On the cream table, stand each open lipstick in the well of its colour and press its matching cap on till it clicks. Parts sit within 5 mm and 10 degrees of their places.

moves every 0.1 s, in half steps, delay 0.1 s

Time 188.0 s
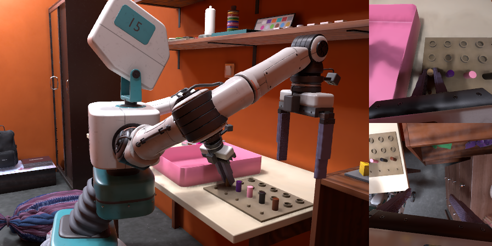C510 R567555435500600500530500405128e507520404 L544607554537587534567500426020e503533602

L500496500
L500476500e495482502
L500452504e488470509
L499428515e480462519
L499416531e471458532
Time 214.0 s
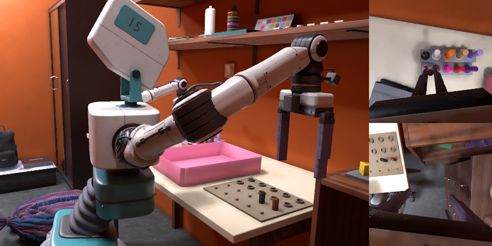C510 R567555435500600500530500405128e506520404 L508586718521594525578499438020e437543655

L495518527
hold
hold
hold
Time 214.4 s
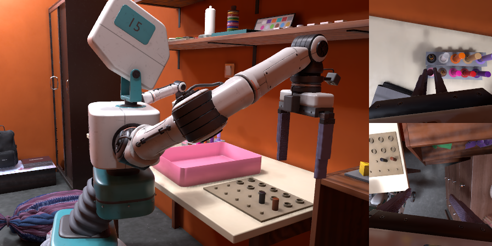C510 R567555435500600500530500405128e506520404 L507589723521594527579500439020e439544655

hold
L500510500
L499520497
L499530497
L500534500
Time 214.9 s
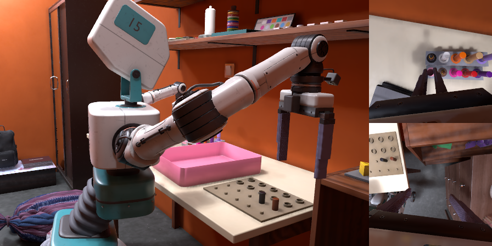C510 R567555435500600500530500405128e507520404 L507591723521594527579500439020e438545655

L500534500
L500530500
L500520500
L500518500
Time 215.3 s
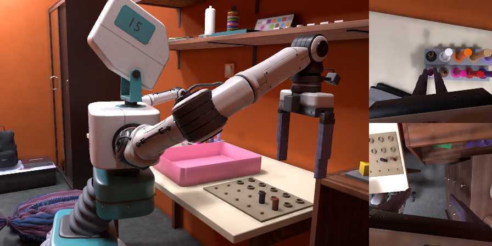C510 R567555435500600500530500405128e507520404 L507598723521594528579500439020e437547656

L500524500497500501500
L500528500
L497532501
L499532502
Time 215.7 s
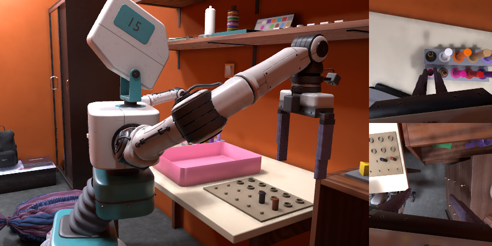C510 R566555434500600500530500405128e507520404 L507598723522593528579500439020e436548656

L499534502
L499536502
hold
hold
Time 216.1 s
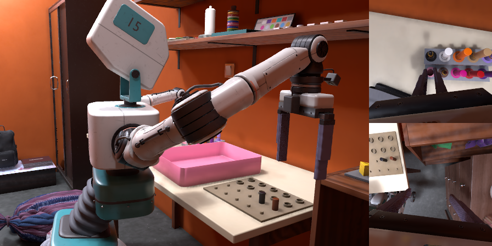C510 R566555434500600500530500405128e507520404 L507598723522593529579500439020e436548656

L501506503496500503500
L499506502496500503515
hold
L500506500499500502500
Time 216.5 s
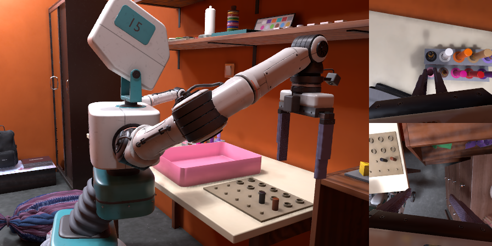C510 R567555435500600500530500405128e507521404 L507598723521594527579500439020e436548656

hold
L501496498
L499474497501504498500
L502450492501508498500
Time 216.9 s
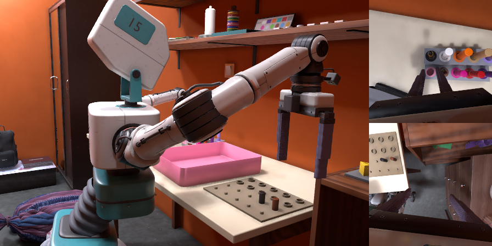C510 R567554435500600500530500405128e507520404 L507598723521594527579500439035e437548656

L511440463501510498500
L523440433502512496500
L527456412502514496500
L529474402499514497500
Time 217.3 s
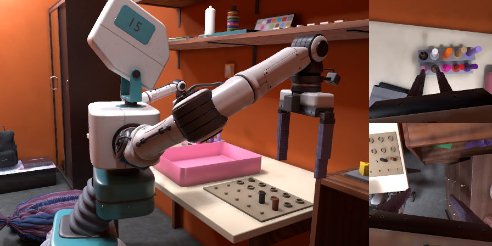C510 R567555435500600500530500405128e507520404 L510585713525593527574499432035e434546656

L531486398499514497500
L531490394500514496500
L531496394500514496500e487500500
L531500394499516497500e494494499
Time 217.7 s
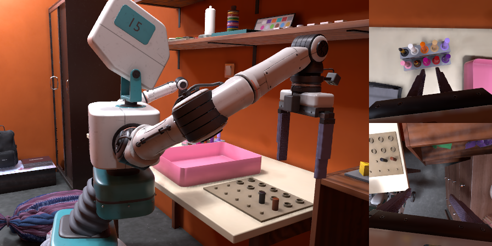C510 R567555435500600500530500405128e507520404 L516582690531592525566498425035e428547656

L533502395499516497500
L533504395499514497500
L533506395499514497500
L533506395500516496500
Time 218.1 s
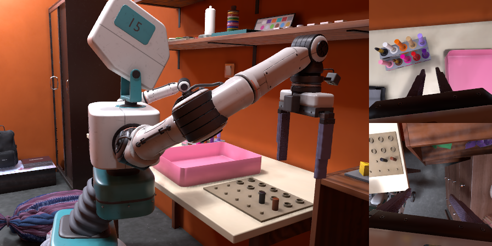C510 R567555435500600500530500405128e507520404 L523582667535591522558498418035e428546656

L531504394500516496500
L530506395499514497500
L532506396499514497500e538486498
L532506396499516497500e544480494
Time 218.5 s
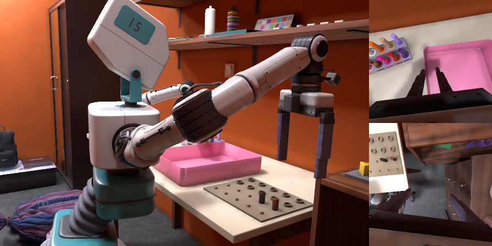C510 R567555435500600500530500405128e507520404 L530583644540590519548497412035e434545656

L531504394500516496500
L531504394500514496500
L532504396499514497500
L532506396499516497500
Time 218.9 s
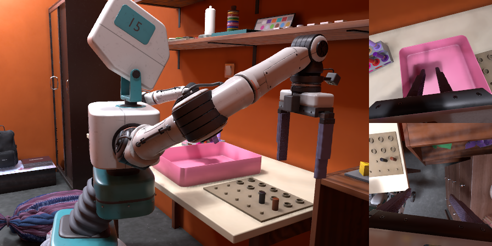C510 R567555435500600500530500405128e507520404 L537584621544589515538497408035e445542654

L532506396500516496500
L530506395500514496500e571482470
L530504395502514496500e574480465
L532504396502514496500e575482459
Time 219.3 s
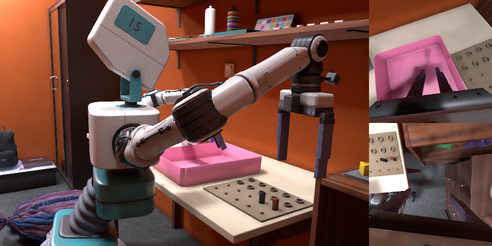C510 R567555435500600500530500405128e507520404 L543586598547587511528497404035e461539649

L532506396500514496500
L532504396500516496500
L530504395500516496500
L530506395500514496500
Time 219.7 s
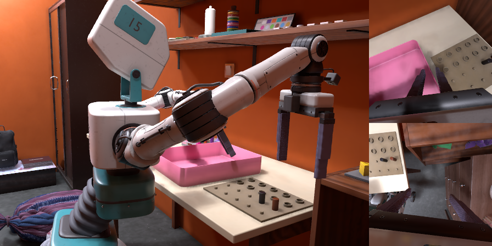C510 R567555435500600500530500405128e507520404 L550587575551586506517497401035e478536638

L530508395500514496500e562492433
L530508395500516496500e556492430
L532508396502516496500e552494426
L530512395500514496500
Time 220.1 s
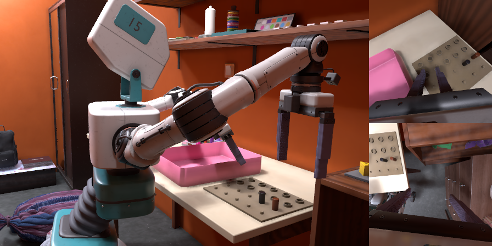C510 R567554435500600500530500405128e507520404 L557588552553585501506498400035e492534623

L529512397500514496500
L531514398500516496500
L531520398500516496500
L528526403500514496500e527510421
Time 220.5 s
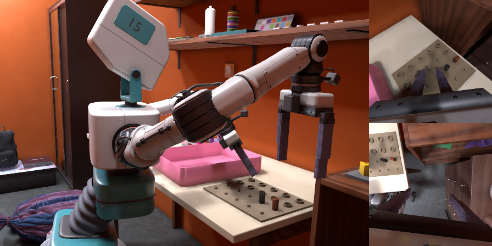C510 R567555435500600500530500405128e507520404 L563591529555583496495499400035e502535605

L521532425500512496500
L516530450500508496500
L508520477
L504506493500502500500
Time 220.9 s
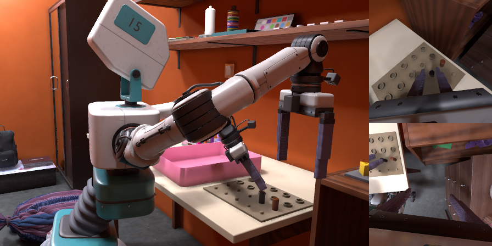C510 R567555435500600500530500405128e506520404 L568598514557582493488500401035e507539591

L500500500
hold
hold
hold
L502518501
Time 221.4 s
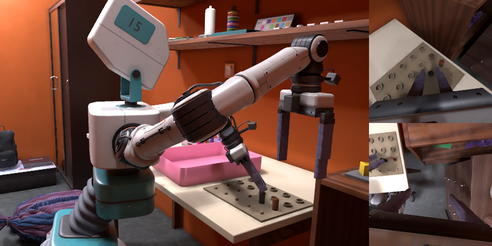C510 R567555435500600500530500405128e506520404 L568598514557582493487500401035e507539591

L502536501
L500542500
L500538500
L501522498
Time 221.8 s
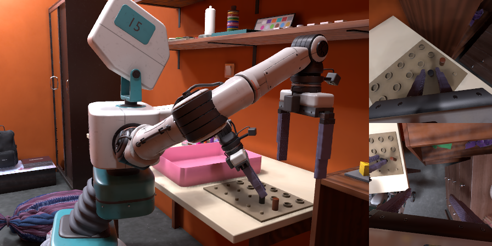C510 R567555435500600500530500405128e506520404 L568604514557582493487500401035e508543591

L500508500
hold
L500500500500500500465
L500500500
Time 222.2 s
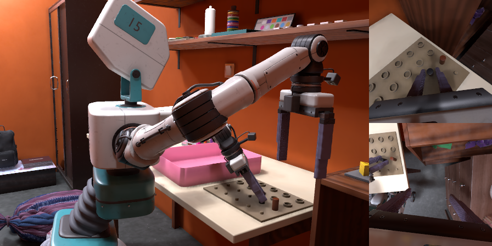C510 R567555435500600500530500405128e506520404 L568607514557582493487500401035e508544591

hold
hold
hold
hold
L500496500
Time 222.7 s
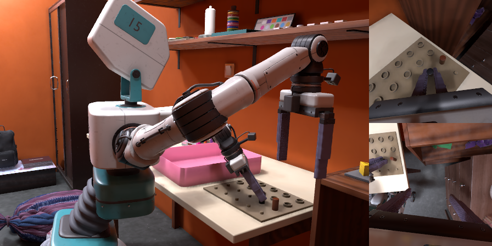C510 R567555435500600500530500405128e506520404 L568607514557582492487500401020e508544591

L499476502500498500500
L498452508500494500500
L492438535500492500500e489460524
L486434563500490500500
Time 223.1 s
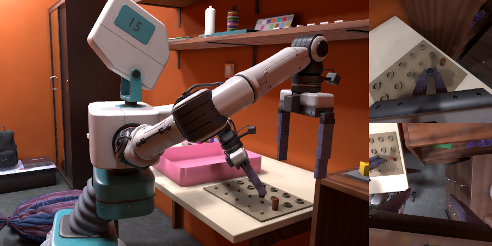C510 R567555435500600500530500405128e507520404 L567600515557582494490500401020e508542591

L481444585500488500500
L478460595500488500500
L478470599500488500500e465484581
L477476604501488503500e459484578
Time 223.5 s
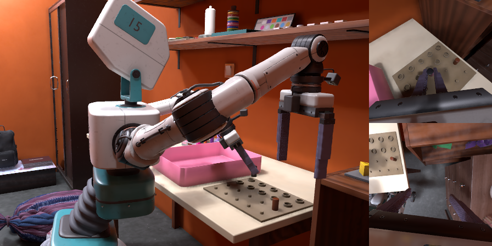C510 R567555435500600500530500405128e506520404 L563589534558581498498499400020e502535605

L477480604501488503500e456492576
L476484603502488501500e450494575
L477486604502488501500
L477488604500488500500
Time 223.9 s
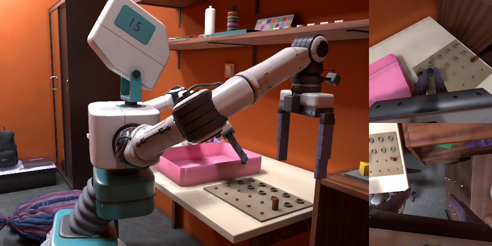C510 R567555435500600500530500405128e507520404 L558585557558582504507500400020e492533623

L476490603500488500500
L475490605502488501500
L476490606501488503500e431504556
L476490606500488500500e427506549
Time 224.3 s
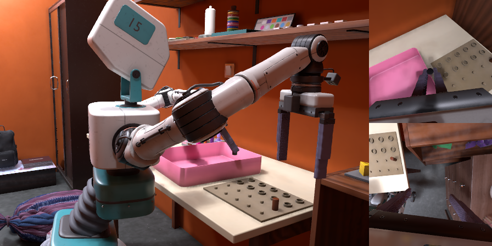C510 R567555435500600500530500405128e507520404 L553582580557582508515500401020e478535638

L477492604500488500500e425508546
L477492604502488501500
L476490606502488501500
L475490605500488500500
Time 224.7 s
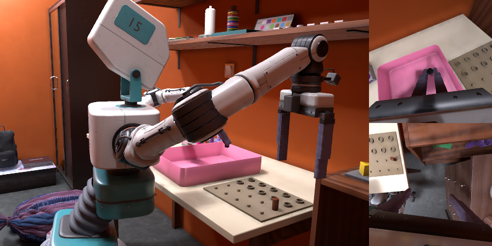C510 R567555435500600500530500405128e507520404 L548580603556582513524500403020e462537648

L476490603500488500500
L477490604502488501500
L476492606502488501500
L476492606500488500500
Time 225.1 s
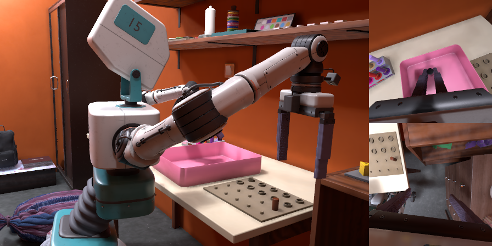C510 R567555435500600500530500405128e506520404 L542578626554582518532500405020e446541654

L475490605500488500500e446510507
L476490603502488501500e454508505
L476490603502488501500e460510503
L476490606500488500500e468508501
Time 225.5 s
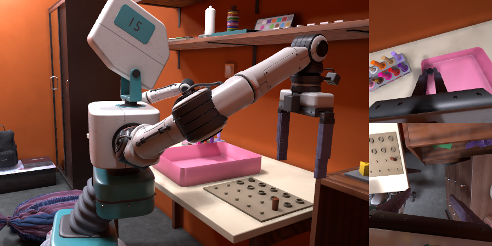C510 R567555435500600500530500405128e506520404 L537576649552582523540500408020e435544655

L476490606501488498500e470506500
L476490603503488499500
L476490603502488501500
L477492604500488500500
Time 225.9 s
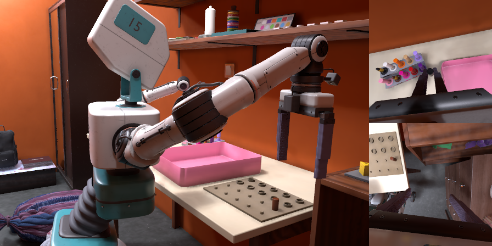C510 R567555435500600500530500405128e507520404 L532574673550582527548500412020e428546656

L476494606500488500500
L475496605503488499500
L475498605503488499500
L476500606502488501500
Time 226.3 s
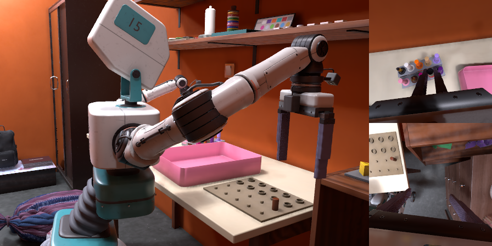C510 R567555435500600500530500405128e506520404 L526573696548582531555499417020e427546656

L477502604502488501500
L477506604503488499500e525488500
L476516603503488499500e530490500
L479524596501488498500e535492499
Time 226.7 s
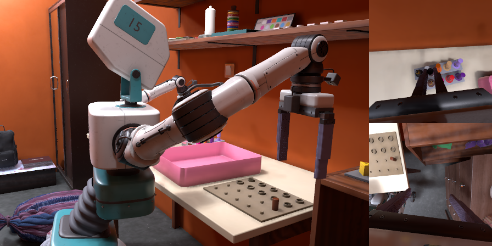C510 R567555435500600500530500405128e506521404 L521574719545582535562500422020e432545656

L486534572502490501500
L490536547502492501500
L495524522
hold
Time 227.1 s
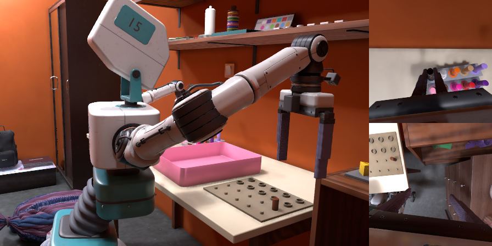C510 R567555435500600500530500405128e507520404 L518581733542582538567500426020e438545655

hold
hold
hold
L500506500
L498514499
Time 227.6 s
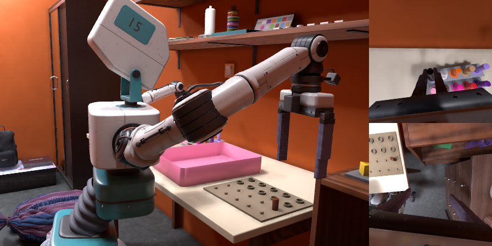C510 R567555435500600500530500405128e507520404 L518581733542582538567500426020e438545655

L498524499
L498532499
L498534499
L501532498
